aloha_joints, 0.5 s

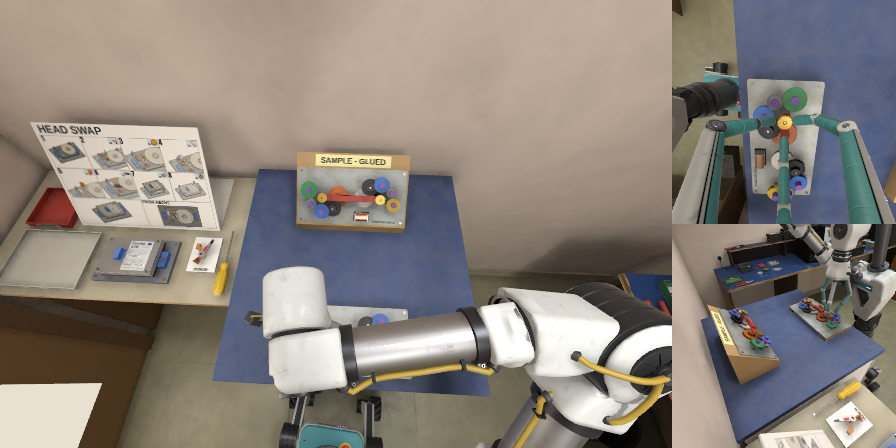R joints 150 19 -83 123 135 -85 128, 377 67 88, 0 0 -100, 92 -39 0, 31, tips 0 -21 199, 19 11 199, -19 11 199. Torso joints 145. Base. Camera 300 5 739, 47 6 -88, 13 -99 0
[2.618, 0.333, -1.448, 2.155, 2.363, -1.475, 2.230, 0.18, 0.000, -0.021, 0.199, 0.019, 0.011, 0.199, -0.019, 0.011, 0.199, 0.145, 0.000, 0.000, 0.000]

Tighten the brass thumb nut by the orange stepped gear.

[2.635, 0.326, -1.412, 2.090, 2.400, -1.535, 2.211, 0.28, 0.000, -0.033, 0.199, 0.029, 0.017, 0.199, -0.029, 0.017, 0.199, 0.145, 0.000, 0.000, 0.000]
